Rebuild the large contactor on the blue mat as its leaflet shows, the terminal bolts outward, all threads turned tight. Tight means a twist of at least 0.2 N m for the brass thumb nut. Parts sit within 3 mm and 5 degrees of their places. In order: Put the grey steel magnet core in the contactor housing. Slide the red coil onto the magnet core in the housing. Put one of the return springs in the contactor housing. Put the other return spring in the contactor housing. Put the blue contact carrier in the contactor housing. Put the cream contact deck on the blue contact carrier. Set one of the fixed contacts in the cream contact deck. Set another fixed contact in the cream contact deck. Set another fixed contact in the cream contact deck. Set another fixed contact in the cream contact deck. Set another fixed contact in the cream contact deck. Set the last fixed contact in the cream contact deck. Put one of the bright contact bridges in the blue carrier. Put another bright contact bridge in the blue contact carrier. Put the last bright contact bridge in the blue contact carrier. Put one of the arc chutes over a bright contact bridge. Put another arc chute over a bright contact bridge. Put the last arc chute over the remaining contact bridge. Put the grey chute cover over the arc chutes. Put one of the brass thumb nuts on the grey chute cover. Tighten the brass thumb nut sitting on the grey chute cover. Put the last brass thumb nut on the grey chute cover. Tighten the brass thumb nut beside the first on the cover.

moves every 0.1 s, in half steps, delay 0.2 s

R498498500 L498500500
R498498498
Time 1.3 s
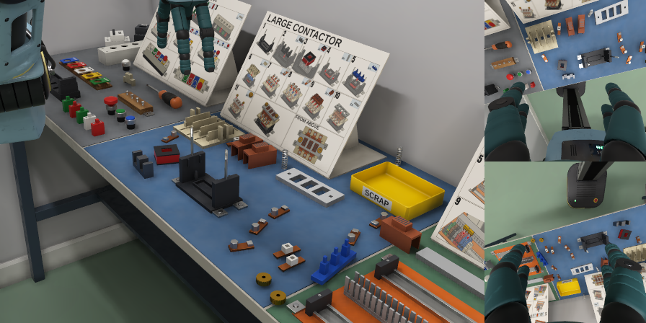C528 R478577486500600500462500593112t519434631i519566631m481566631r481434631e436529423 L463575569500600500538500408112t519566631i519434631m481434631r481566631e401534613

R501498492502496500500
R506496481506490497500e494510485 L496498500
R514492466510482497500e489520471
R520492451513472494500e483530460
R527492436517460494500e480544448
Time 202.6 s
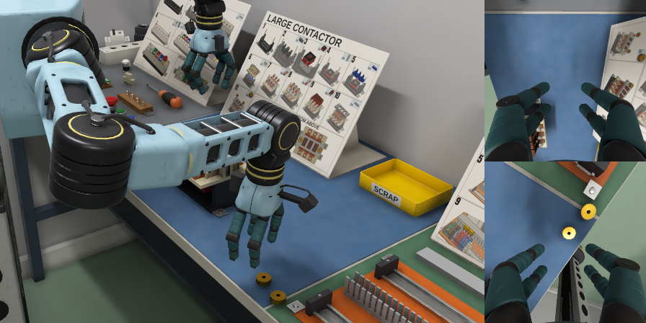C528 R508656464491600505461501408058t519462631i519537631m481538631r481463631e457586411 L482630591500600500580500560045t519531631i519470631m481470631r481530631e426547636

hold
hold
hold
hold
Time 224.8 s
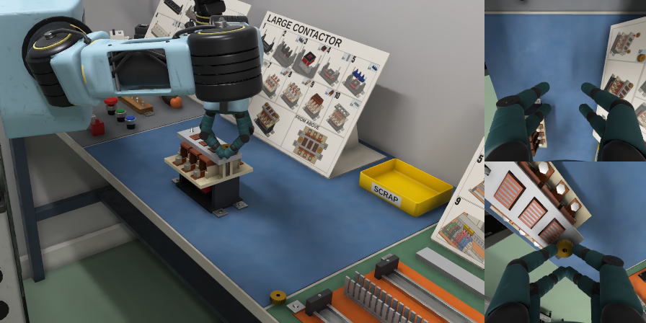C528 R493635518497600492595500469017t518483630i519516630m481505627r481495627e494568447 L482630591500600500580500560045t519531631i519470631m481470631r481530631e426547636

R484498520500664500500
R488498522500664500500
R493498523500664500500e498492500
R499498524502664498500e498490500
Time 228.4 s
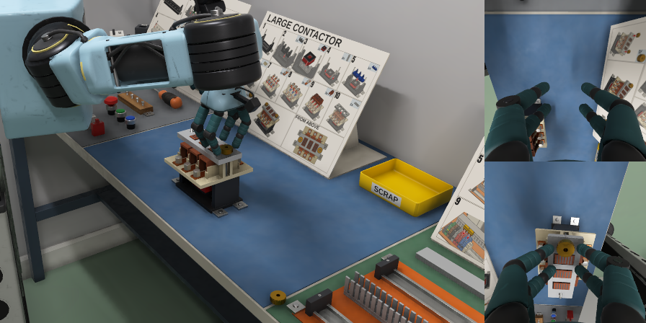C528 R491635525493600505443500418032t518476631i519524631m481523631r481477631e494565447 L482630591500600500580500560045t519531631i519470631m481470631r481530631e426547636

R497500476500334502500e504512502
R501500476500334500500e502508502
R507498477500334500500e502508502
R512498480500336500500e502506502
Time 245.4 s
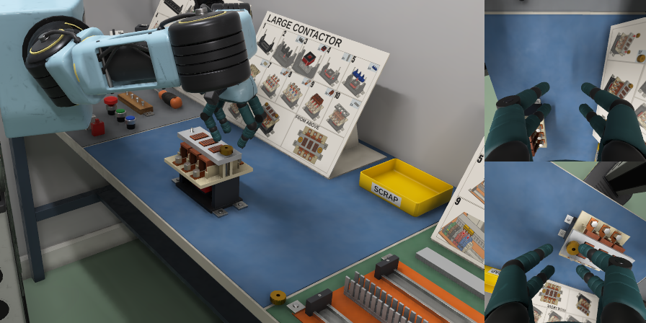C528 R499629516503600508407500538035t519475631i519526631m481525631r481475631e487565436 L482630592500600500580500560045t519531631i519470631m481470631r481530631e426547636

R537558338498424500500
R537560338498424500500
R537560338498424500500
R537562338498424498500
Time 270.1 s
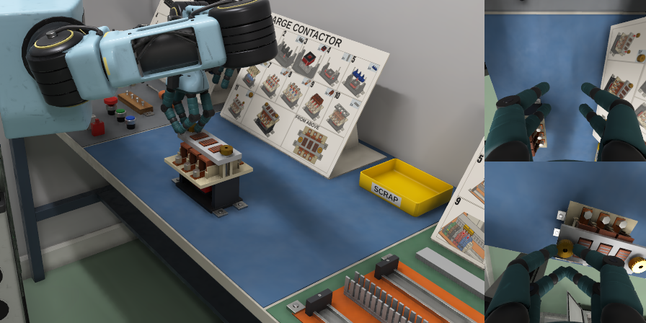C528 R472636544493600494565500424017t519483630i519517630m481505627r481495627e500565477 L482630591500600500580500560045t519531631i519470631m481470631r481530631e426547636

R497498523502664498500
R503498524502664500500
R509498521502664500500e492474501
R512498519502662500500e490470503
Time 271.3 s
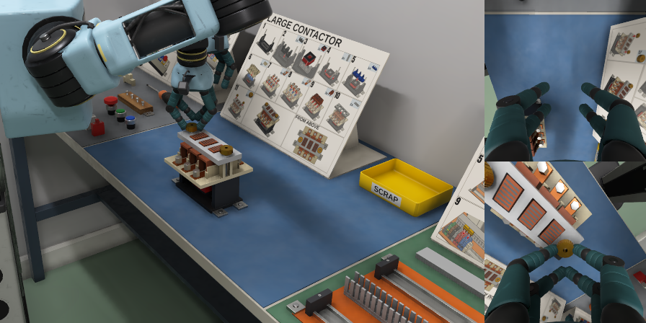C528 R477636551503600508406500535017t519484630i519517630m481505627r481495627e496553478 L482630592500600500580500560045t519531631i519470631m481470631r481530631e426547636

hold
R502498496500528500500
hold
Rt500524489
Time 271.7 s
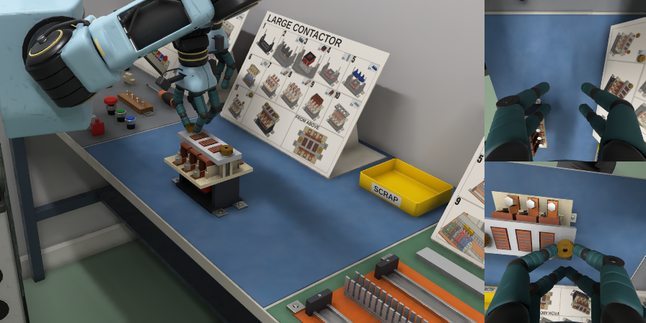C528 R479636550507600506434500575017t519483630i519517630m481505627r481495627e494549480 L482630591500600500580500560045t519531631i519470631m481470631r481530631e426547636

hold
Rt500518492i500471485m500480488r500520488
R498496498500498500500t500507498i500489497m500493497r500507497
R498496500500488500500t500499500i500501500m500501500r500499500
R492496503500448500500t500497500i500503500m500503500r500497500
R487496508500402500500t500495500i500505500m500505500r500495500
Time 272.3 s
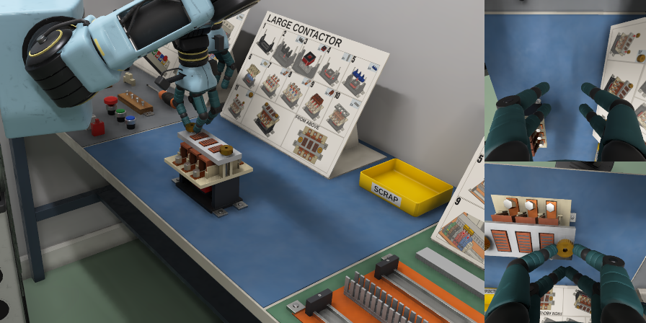C528 R479636550506600506434500575019t519483630i519518631m481506627r481495628e494549479 L482630591500600500580500560045t519531631i519470631m481470631r481530631e426547636

R481498506500364500500t500494500i500506500m500511502r500488502
R476498505500346500500m500512503r500487503
R476500501500340500500t500499501i500501500m500511503r500488503
R475500497500338500500m500508502e515534492
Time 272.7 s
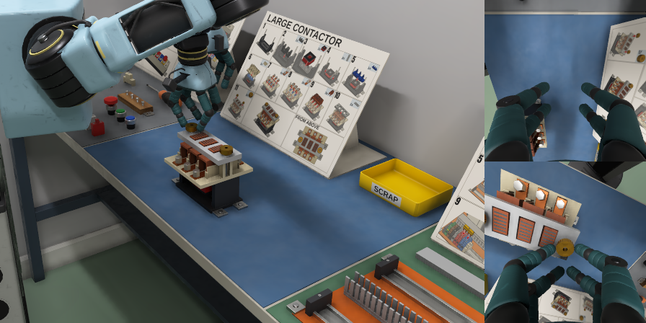C528 R477635551503600508406500534030t519477631i519523631m481513628r481487629e496553478 L482630592500600500580500560045t519531631i519470631m481470631r481530631e426547636

R477500491500336500500i500499500e513530492
R478498486500336500500r500498500
R480498482500336500500r500498500
R484500480500336500500m500501500
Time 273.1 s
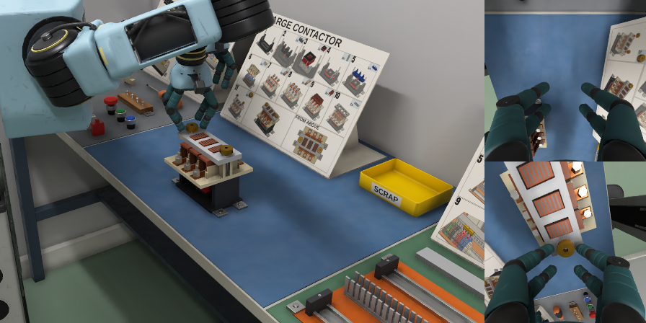C528 R473635551496600507413500450031t519477631i519524631m481522631r481478631e498558477 L482630591500600500580500560045t519531631i519470631m481470631r481530631e426547636

R489500477500336502500
R495500476500336502500
R501498476500336500500e506520497
R505498477500336500500e504516500
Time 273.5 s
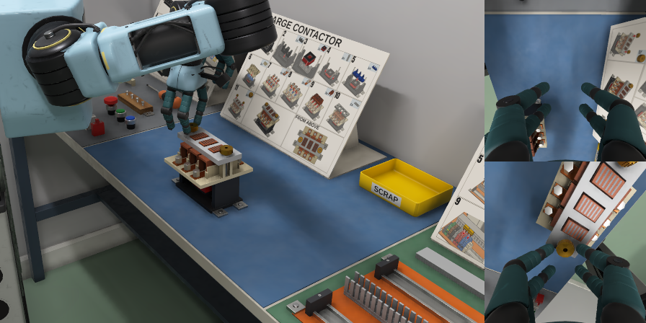C528 R471635548492600501484500401031t519477631i519524631m481523631r481477631e500563476 L482630591500600500580500560045t519531631i519470631m481470631r481530631e426547636

R510498479500336500500e502512502
R514500480498336500500e504514500
R516500484498336500500e504514500
R519500490500336500500e502512502
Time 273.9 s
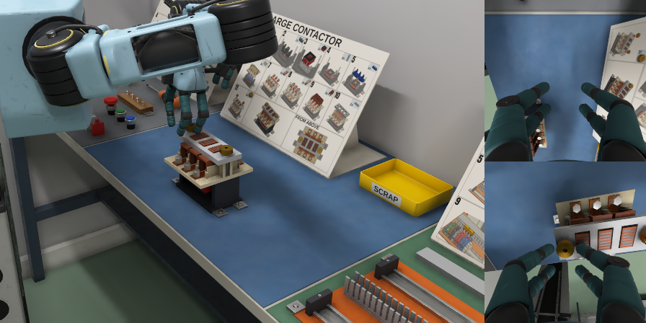C528 R472635544494600494566500425031t519477631i519524631m481523631r481476631e500566476 L482630591500600500580500560045t519531631i519470631m481470631r481530631e426547636

R522500495500338500500e502510500
R522498499500338500500e502510500
R521498504498336500500e502510500
R519498508498336500500e502510500
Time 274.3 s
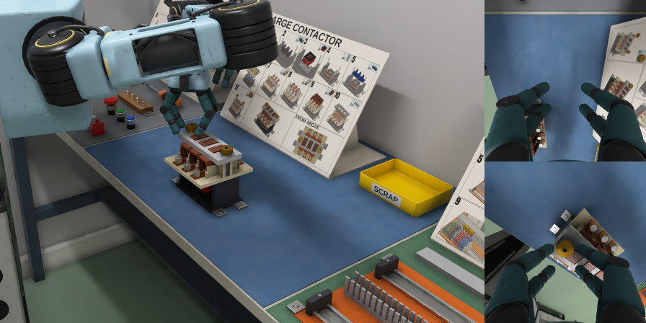C528 R475635543500600492600500492031t519477631i519524631m481523631r481476631e500567476 L482630591500600500580500560045t519531631i519470631m481470631r481530631e426547636

R516500514500336500500e502510500
R512502519500336500500e502510500
R508502519500336500500e502510498
R502502520500344500500e502510498
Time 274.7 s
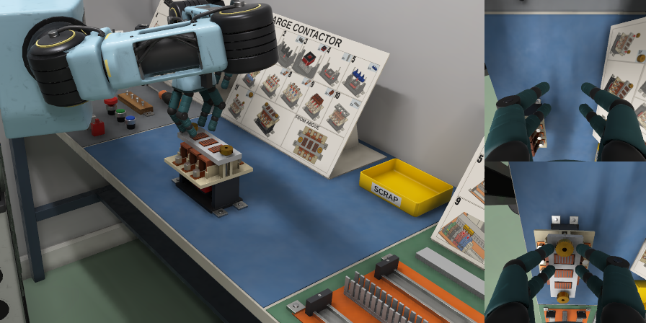C528 R479635544507600495562500579031t519477631i519524631m481523631r481476631e501569476 L482630591500600500580500560045t519531631i519470631m481470631r481530631e426547636

R500500514500386498500
R499500508500432498500
hold
R498498500500490500500
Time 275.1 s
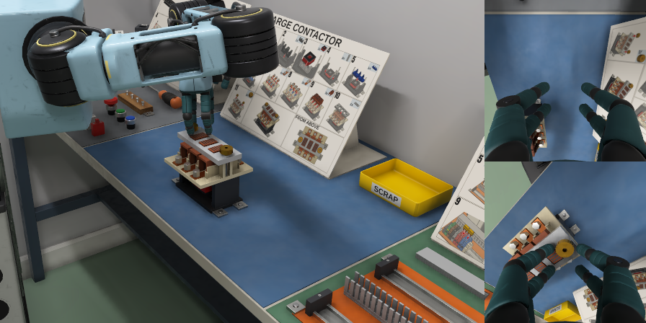C528 R480635547508600500495500600031t519477631i519524631m481523631r481476631e501570476 L482630591500600500580500560045t519531631i519470631m481470631r481530631e426547636

hold
hold
R500500498500502500500t500507500i500494500m500494500r500506500
R500500498500504500500t500504499i500497499m500497499r500503499
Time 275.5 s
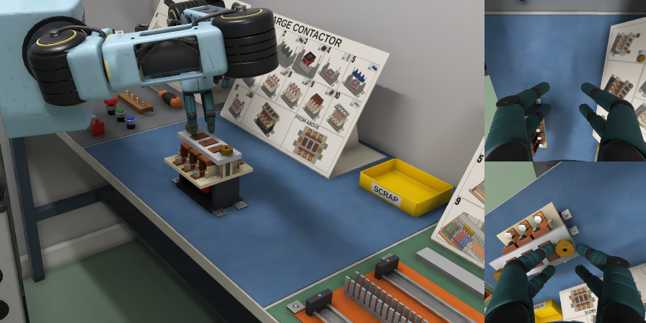C528 R480635548509600501483500598031t519477631i519524631m481523631r481476631e501570476 L482630591500600500580500560045t519531631i519470631m481470631r481530631e426547636

R500500498500506500500t500512496i500484495m500484495r500516495
R498500498500508500500t500501499i500496500m500496500r500504500
R498500498500508500500i500502501m500498501r500502501
R498498496500516500500t500499501m500500503r500500503
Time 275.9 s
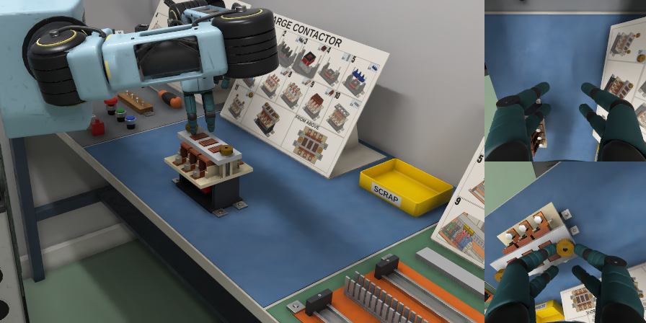C528 R480636547509600501485500599021t519481631i519518630m481513629r481486629e501570476 L482630591500600500580500560045t519531631i519470631m481470631r481530631e426547636

R497498490500552500500m500498501r500502501
R496498484500594500500t500503499i500495499m500497499r500503499
R494500481500628500500t500514495i500479492m500482492r500518492
R491500479500646500500t500523489i500466482m500470482r500530482
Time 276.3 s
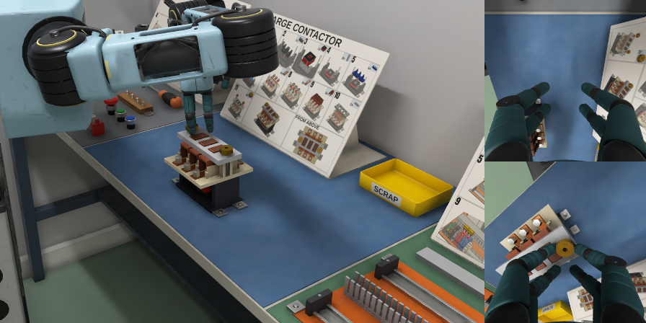C528 R480635546508600499507500600024t519480631i519520631m481513631r481486631e501570476 L482630591500600500580500560045t519531631i519470631m481470631r481530631e426547636

R486500482500652500500t500526487i500463478m500468479r500532479e498490502
R482498484500656500500m500474482r500526482
R480498488500656498500
R479498492500656498500
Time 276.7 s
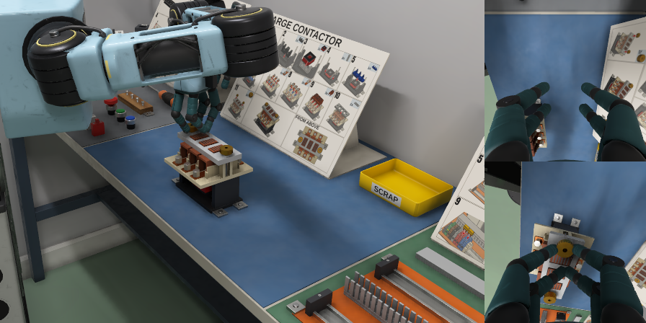C528 R478636543505600493576500565017t519483630i519517630m481505627r481495627e501569476 L482630591500600500580500560045t519531631i519470631m481470631r481530631e426547636

R477498497500656500500
R476498501500656500500e498490500
R479498507500656500500
R479498511500656500500
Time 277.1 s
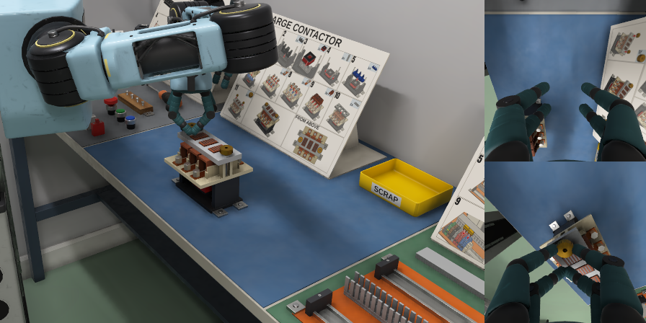C528 R475636542499600491599500487017t519483630i519516630m481505627r481495627e501568476 L482630591500600500580500560045t519531631i519470631m481470631r481530631e426547636

R482498514500656500500
R486498518500656500500
R490498519500656500500e496482498
R494498521502656498500
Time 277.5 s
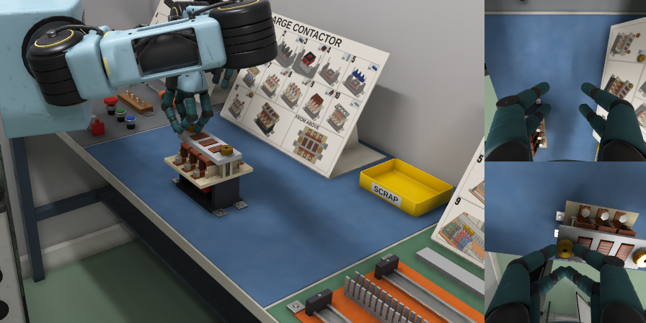C528 R472636544493600495557500418017t518483630i519517630m481505627r481495627e500566476 L482630591500600500580500560045t519531631i519470631m481470631r481530631e426547636

R499498522502656498500
R503498522502656500500
R509498521502656500500
R512498519500648500500e492474503
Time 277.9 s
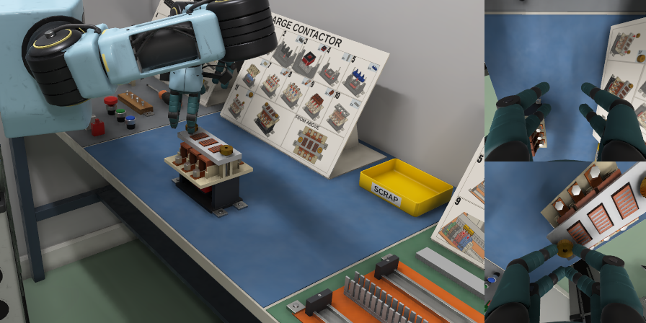C528 R471636548492600502477500403017t518483630i519517630m481505627r481495627e500563476 L482630591500600500580500560045t519531631i519470631m481470631r481530631e426547636

R510498513500610500500e493476505
hold
R502498502502528500500
hold
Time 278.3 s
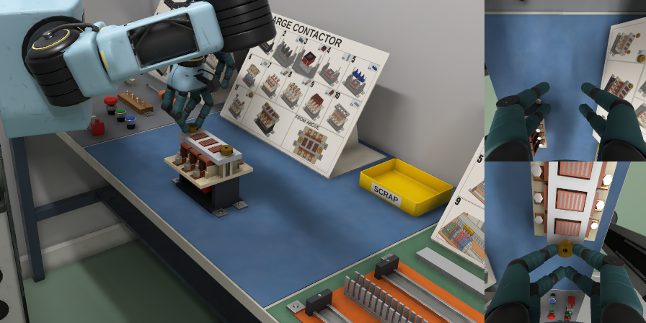C528 R473636550494600506422499437017t519483630i519517630m481505627r481495627e499560477 L482630591500600500580500560045t519531631i519470631m481470631r481530631e426547636

hold
hold
R506498501500544498500
R513498505500586498500
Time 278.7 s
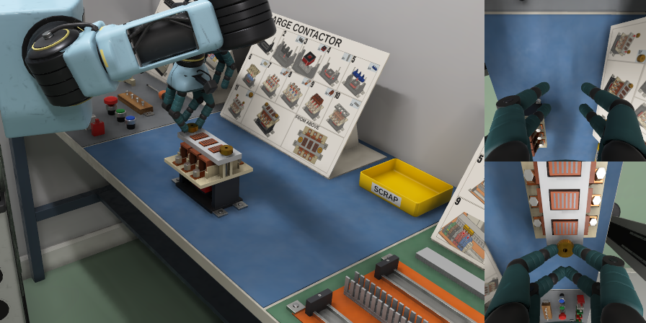C528 R473636550494600507420500440017t519483630i519517630m481505627r481495627e498559477 L482630591500600500580500560045t519531631i519470631m481470631r481530631e426547636

R517498504500622500500
R520498502500636500500
R520498498500642500500e485468510
R519498494500644500500t500524489i500463477
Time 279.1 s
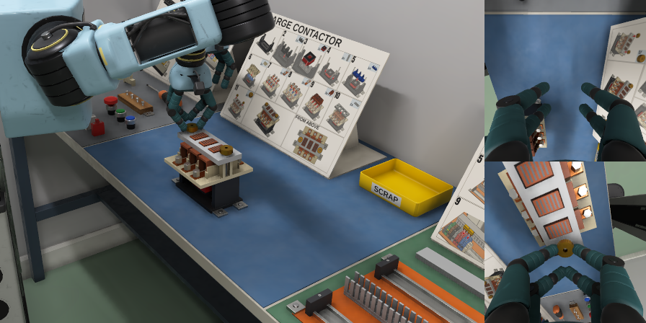C528 R475636551499600509401500488017t519484630i519517630m481505627r481495627e497557477 L482630592500600500580500560045t519531631i519470631m481470631r481530631e426547636

R519498490500646500500
R517498488500638500500
R511498489500602498500
R505498493500560498500
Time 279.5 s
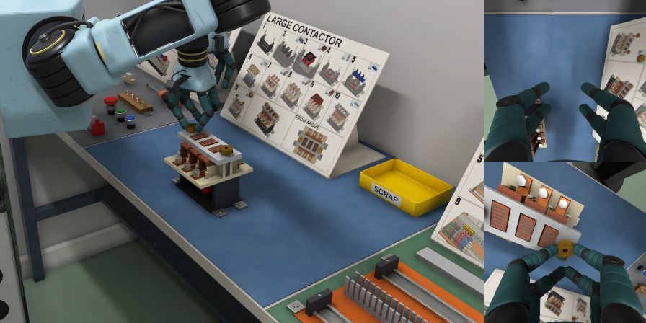C528 R478636550505600507421499561017t519483630i519517630m481505627r481495627e495552478 L482630592500600500580500560045t519531631i519470631m481470631r481530631e426547636

R502498496
hold
hold
hold
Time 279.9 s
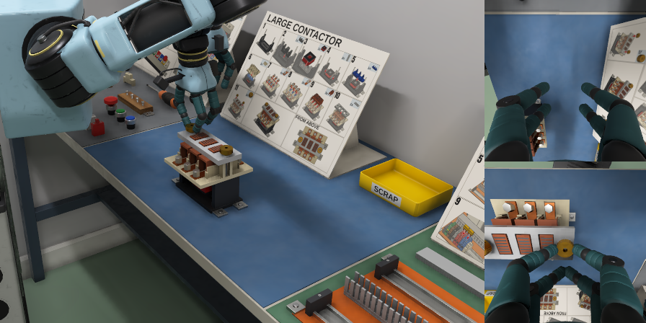C528 R479636549507600506439500579017t519483630i519517630m481505627r481495627e494550479 L482630591500600500580500560045t519531631i519470631m481470631r481530631e426547636

R500496498500498500500t500518492i500471484m500480487r500520487
R498496500500488500500t500506498i500489496m500493496r500507496
R492494503500450500500t500499500i500501500m500501500r500499500
R489494507500406500500t500497500i500503500m500503500r500497500
R483496508500372500500t500495500i500505500m500505500r500495500
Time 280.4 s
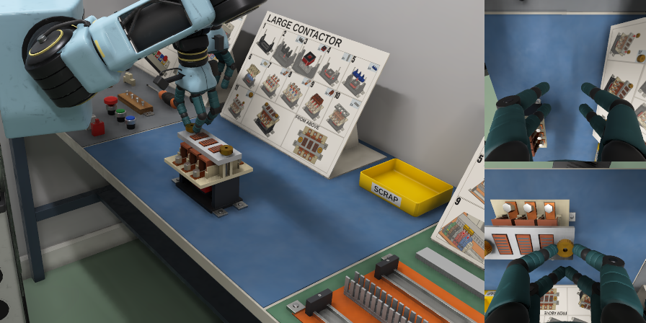C528 R479636550507600506437500578019t519483630i519518631m481505627r481494627e494551479 L482630592500600500580500560045t519531631i519470631m481470631r481530631e426547636

R479498507500356500500t500493500i500506500m500512502r500488502e513528492
R476500503500350500500i500506500m500513503r500487503
R476500499500346500500t500499501i500502500m500512503r500489503
R477498495500346500500i500499500r500493502
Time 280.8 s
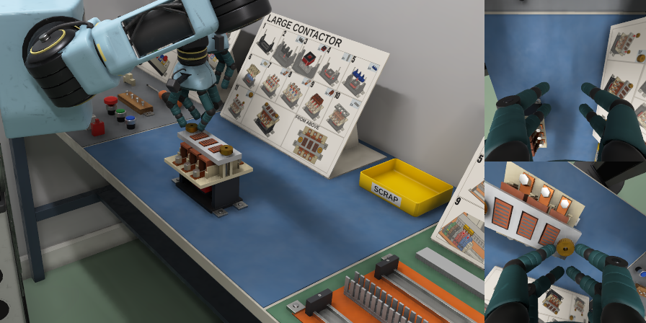C528 R477635551502600509403500524031t519476630i519523631m481513628r481487629e497555477 L482630591500600500580500560045t519531631i519470631m481470631r481530631e426547636

R479500490500346500500r500496501
R480500486500346500500m500503500
R482500482500346500500m500502500
R485500480500346500500r500499500e508524497
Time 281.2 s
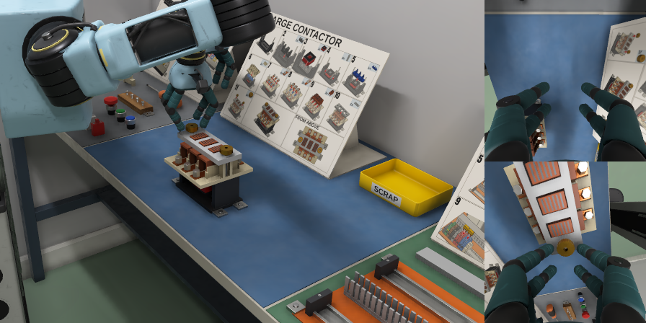C528 R473635550495600507417500444031t519476631i519524631m481522631r481478631e499560476 L482630591500600500580500560045t519531631i519470631m481470631r481530631e426547636

R489498477500346500500e506520499
R495498476500346500500e504518502
R499500478500346500500e504516502
R505500477500346500500
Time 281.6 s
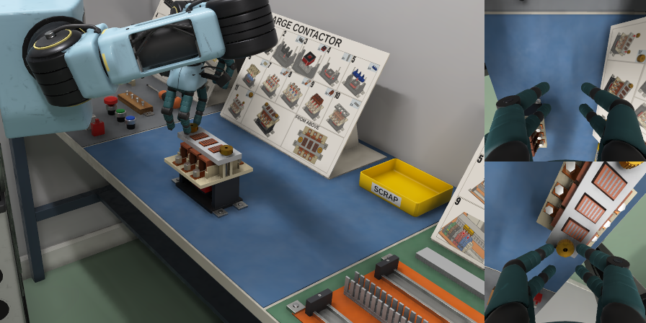C528 R471635547492600501485500401031t519477631i519523631m481524631r481477631e500564476 L482630591500600500580500560045t519531631i519470631m481470631r481530631e426547636

R510500479500346500500
R512500480500346500500
R514498484500346500500
R517500490500346500500
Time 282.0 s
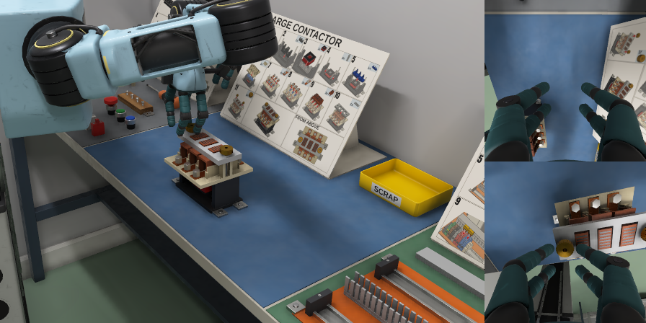C528 R472635544493600495563500422031t519477631i519523631m481524631r481477631e500566476 L482630591500600500580500560045t519531631i519470631m481470631r481530631e426547636

R519500494498346500500e502508502
R522500497500346500500e500504502
R520498502500346500500
R519498506500346500500
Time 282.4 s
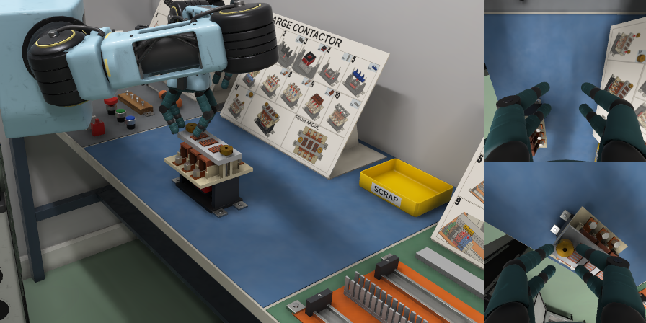C528 R475635542499600492600500493031t519477631i519523631m481524631r481477631e501568476 L482630591500600500580500560045t519531631i519470631m481470631r481530631e426547636

R517500510500346500500
R514502514500346498500
R510504517500346498500
R506502519500346498500e500506502
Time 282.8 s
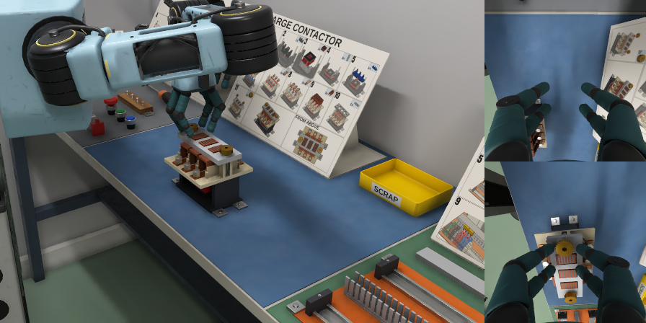C528 R479635544505600494572500569031t519477631i519523631m481524631r481477631e501569476 L482630591500600500580500560045t519531631i519470631m481470631r481530631e426547636

R502502520500354500500e502504496
R500500514500392500500
R499500508500436500500
hold
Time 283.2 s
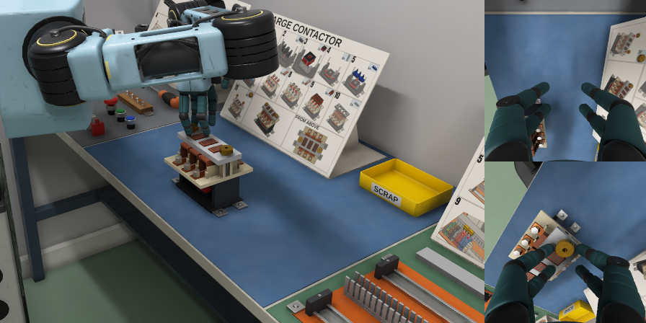C528 R480636547509600500500500600031t519477631i519523631m481524631r481477631e501570476 L482630591500600500580500560045t519531631i519470631m481470631r481530631e426547636

hold
hold
hold
R500500498500502500500t500506500i500495500m500495500r500506500
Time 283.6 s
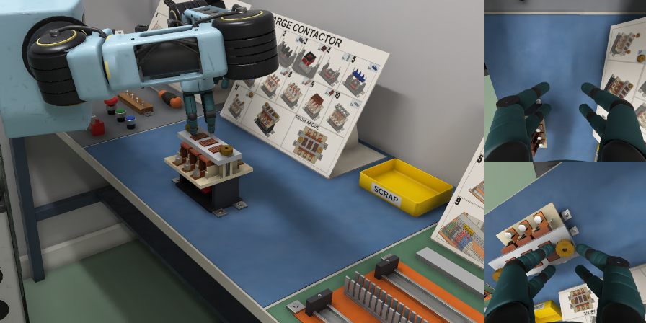C528 R480636548508600502481500598030t519477631i519523631m481524631r481477631e501570476 L482630591500600500580500560045t519531631i519470631m481470631r481530631e426547636

R500500496500504500500t500512500i500489500m500489500r500512500
R500502496500506500500i500489500m500489500
R498502496500508498500t500502499i500496499m500497499r500504499
R498502498502508498500t500511494i500482491m500486493r500514492
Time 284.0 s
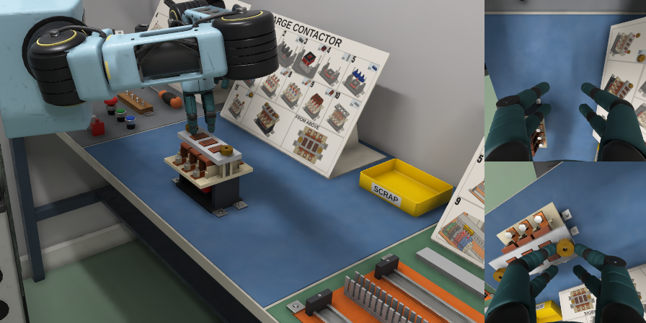C528 R480635547508600501483500598021t519482632i519519632m481516631r481485631e501570475 L482630591500600500580500560045t519531631i519470631m481470631r481530631e426547636

R498502498502516498500t500519489i500469482m500475485r500525484
R497500492502552500500t500523488i500465479m500472482r500528482
R496500484500596500500t500526487i500463478m500477485r500523485
R494498481500630500500i500464479
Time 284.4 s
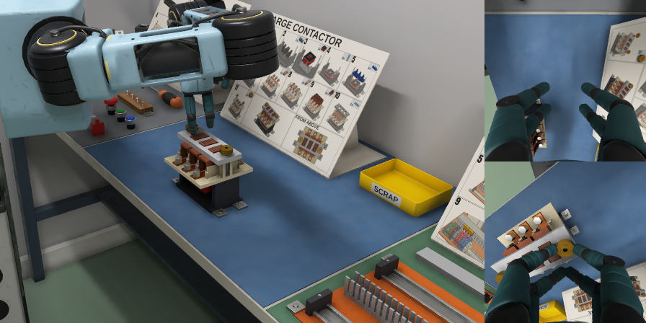C528 R480636547509600501492500600018t519483630i519517630m481506626r481495626e501570476 L482630592500600500580500560045t519531631i519470631m481470631r481530631e426547636

R489498479500646500500
R486498482500654500500e498494504
R482498484500656500500e498490502
R480498486500658500500e498488500
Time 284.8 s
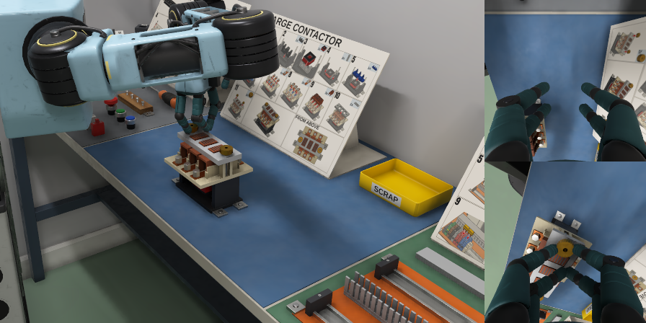C528 R479636544507600495560500580017t519483630i519517630m481506626r481496626e501570476 L482630591500600500580500560045t519531631i519470631m481470631r481530631e426547636

R477498491500656500500
R477498497500656500500
R476500501500656500500
R479498507500658500500
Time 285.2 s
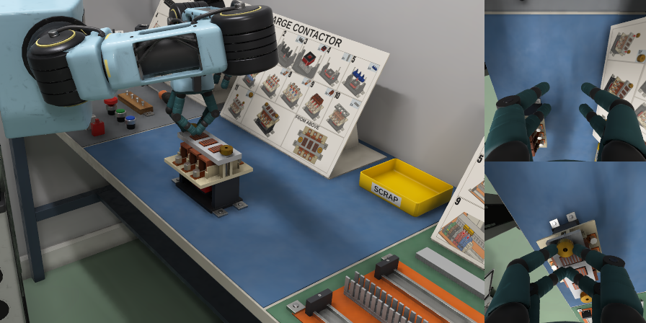C528 R476636542501600491600500508017t519483630i519517630m481506626r481496626e501569476 L482630591500600500580500560045t519531631i519470631m481470631r481530631e426547636

R479498511500658500500e498490500
R484498514500658500500e496484500
R486500518500658500500
R490500519500658500500
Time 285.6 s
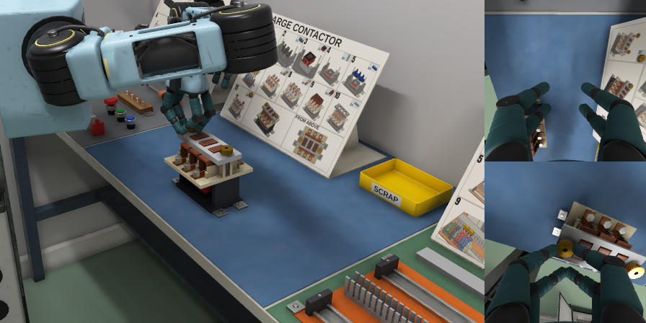C528 R472636543494600493572500431017t519483630i519517630m481506626r481496626e501567476 L482630591500600500580500560045t519531631i519470631m481470631r481530631e426547636

R494500521502658500500
R501498522502658498500
R504498520500652500500
R506498515500628500500
